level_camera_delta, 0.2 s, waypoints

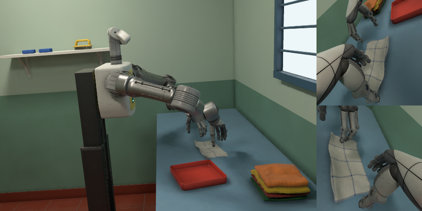R 282 594 1639, 0 100 0, 55 0 84, 87, tips 10 -1 134, 25 103 136, 6 103 135, -11 104 131. L 184 598 1820, 0 100 0, -72 0 69, 87, tips 10 1 134, 25 -103 136, 7 -103 135, -11 -103 132. Base. Camera 1482, -2 22 98, 100 7 0

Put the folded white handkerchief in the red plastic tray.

R515500508500485500499t500501500i500499500m500499500r500499500 L504500488499513501499t500499500i500501500m500501500r500501500 B500500500
